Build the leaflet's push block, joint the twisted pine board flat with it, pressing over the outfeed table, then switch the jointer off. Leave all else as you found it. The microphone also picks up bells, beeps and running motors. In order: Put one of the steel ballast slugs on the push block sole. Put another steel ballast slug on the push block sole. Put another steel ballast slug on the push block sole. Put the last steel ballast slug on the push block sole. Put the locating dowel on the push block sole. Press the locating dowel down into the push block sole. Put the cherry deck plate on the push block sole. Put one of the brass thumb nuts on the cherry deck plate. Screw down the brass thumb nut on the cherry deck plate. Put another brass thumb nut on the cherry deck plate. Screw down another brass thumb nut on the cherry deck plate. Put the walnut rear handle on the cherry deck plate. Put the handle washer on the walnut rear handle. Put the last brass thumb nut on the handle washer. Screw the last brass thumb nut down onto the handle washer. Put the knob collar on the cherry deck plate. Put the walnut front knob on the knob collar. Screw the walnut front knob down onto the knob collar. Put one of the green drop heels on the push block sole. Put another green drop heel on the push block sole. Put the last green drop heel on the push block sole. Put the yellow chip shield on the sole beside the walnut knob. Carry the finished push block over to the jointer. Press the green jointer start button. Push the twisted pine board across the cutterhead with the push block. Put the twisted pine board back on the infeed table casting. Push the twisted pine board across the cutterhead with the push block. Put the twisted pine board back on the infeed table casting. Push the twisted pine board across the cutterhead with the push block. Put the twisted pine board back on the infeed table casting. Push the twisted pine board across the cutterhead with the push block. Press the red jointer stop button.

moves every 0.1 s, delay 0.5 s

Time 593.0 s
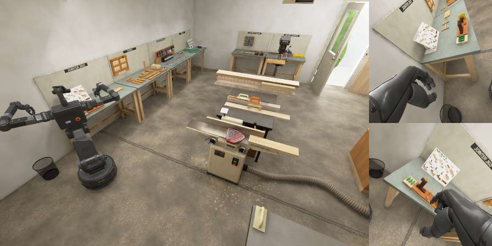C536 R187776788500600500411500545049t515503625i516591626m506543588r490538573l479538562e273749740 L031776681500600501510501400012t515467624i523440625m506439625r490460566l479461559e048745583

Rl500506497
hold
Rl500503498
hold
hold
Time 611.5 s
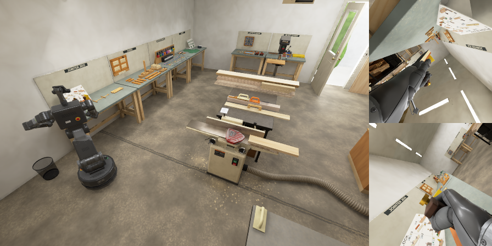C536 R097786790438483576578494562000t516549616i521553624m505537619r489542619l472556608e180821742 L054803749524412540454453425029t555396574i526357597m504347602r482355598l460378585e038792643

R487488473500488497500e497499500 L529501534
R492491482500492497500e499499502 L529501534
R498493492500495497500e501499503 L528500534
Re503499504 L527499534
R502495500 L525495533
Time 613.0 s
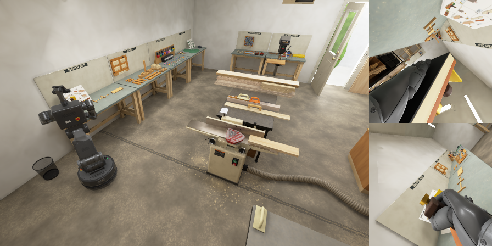C536 R081779762414483549550495586000t517548616i521553624m505536619r489542619l472556608e176822738 L085800791524412540454453425029t555396574i526357597m504347602r482355598l460378585e058799680

L502493499501500501500
Li500501502
hold
hold
hold
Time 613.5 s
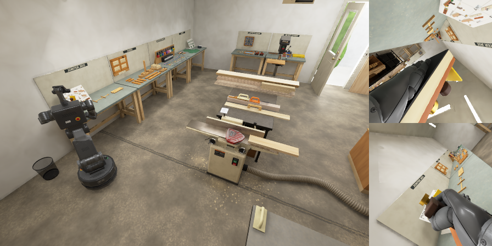C536 R081778762414484548549494587000t517548616i521553624m505536619r489542619l472556608e176822738 L085795791524412541454453425029t556396574i527356596m504347602r482355598l460378585e056797679

Lt499501501 B500499500
B500498499
B499497498
Lt501501501 B499496498
Lt499500501i500501500 B499495498
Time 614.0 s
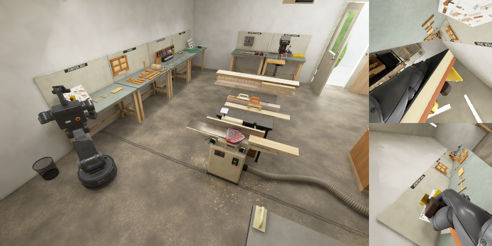C536 R081778762413484547549493587000t517548616i521553624m505536619r489542619l472556608e176822739 L085795791524412540454453425029t556396574i527356596m504347602r482355598l460378585e056797679

R502501500m500496498r501499500 Lt502501502i500501499 B499495498
Li500501500 B498494497
Lt499500501i500500499 B498493496
Li501500498 B498492496
L503494499t497499501i501499497 B498492496
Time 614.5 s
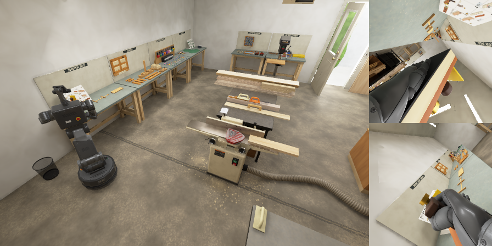C536 R082778762414484548549493587000t517548616i521553624m505536619r489542619l472556608e177822739 L087795792524412540454453425030t555396574i527356597m504347602r482355598l460378585e057797680

Li501498496 B498491496
Li501498495 B498491496
Lt499500500i501497494 B498490495
Li501497494 B498490495
Lt499500501i500501501 B498490495
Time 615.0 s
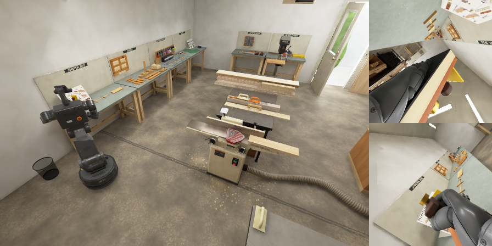C536 R087778764414484549550493586000t517548616i521553624m505536619r489542619l473556608e182822740 L092795794525412540453453426030t556397575i526357598m504347602r482355598l460378585e060797683

Li499501503 B498490495
Li499502504 B497489495
Li499502503 B497489495
Rm501495496r500499499 Lt500501501 B498489495
Li500501501 B498490495
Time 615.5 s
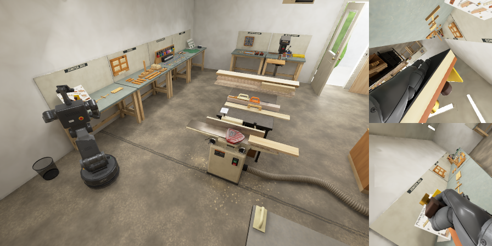C536 R094778768415484550552493585000t517548616i521553624m505536619r489541619l473556608e188822741 L099795797526412539451453426030t555396574i527354592m504347602r482355598l460378585e065797686

B498490495
B498490495
Lt499500501 B498491495
B497491496
B498491496
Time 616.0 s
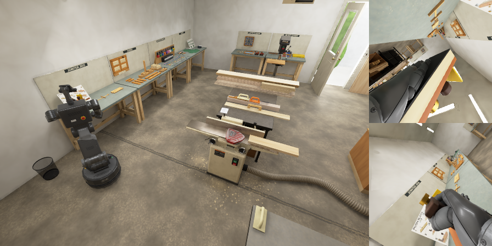C536 R101778771416484552554493584000t517548616i521553624m505536619r489541619l473556608e195822743 L107795800526412539450453427029t555396574i526356596m504347602r482355598l460378585e072797690

Rm500496497r500501500l501499500 B498492496
B498493496
B498494497
B499494498
B499495498
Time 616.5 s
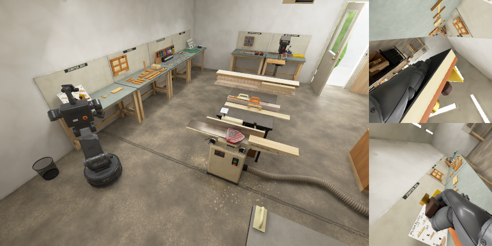C536 R108779774417484554555493583000t517548616i521553624m505536619r489541618l473556608e201822744 L114795803527412538449453428029t555396574i527357597m504347602r482355598l460378585e077797694

B499496498
Rm500497498l500499500 B500497498
B500498499
hold
Lt500500501
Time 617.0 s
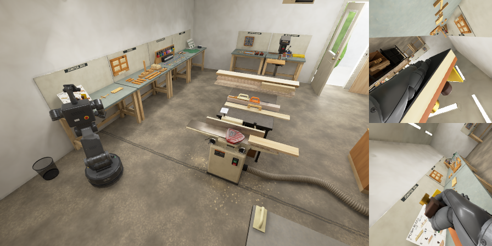C536 R113779776418484555556493583000t517548616i521553624m505535618r489542618l473556609e206822745 L120795805527412538448453429029t555396574i527357597m504347602r482355598l460378585e081797696

B500499499
B500498499
R501499500 Lt500501501 B499497499
Lt498500501 B499496498
Lt499500501 B499495498
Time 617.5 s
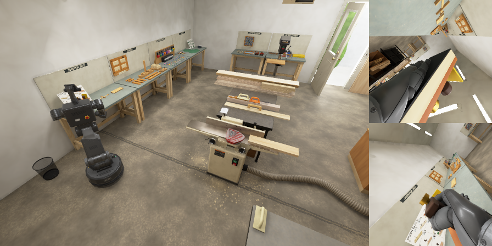C536 R115779777418484555556493582000t517548616i521553624m505536618r489542618l473556609e208822745 L122795806528412538447453429029t555396574i527357597m504347602r482355598l460378585e082797697

Lt498500501 B499495498
B498494497
B498493496
B498493496
Lt498500501 B498492496
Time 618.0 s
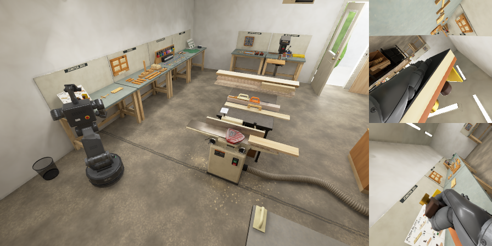C536 R116779777418485555557493582000t517548616i521553624m505535618r489542618l473556609e209822746 L123795806528412538447453429030t557397574i526356596m504347602r482355598l460378585e084797698

B498491496
B498490496
Lt500500501 B498490495
Rt506530480m500498499r499501500l500498500 B498490495
Lt499500501 B498490495
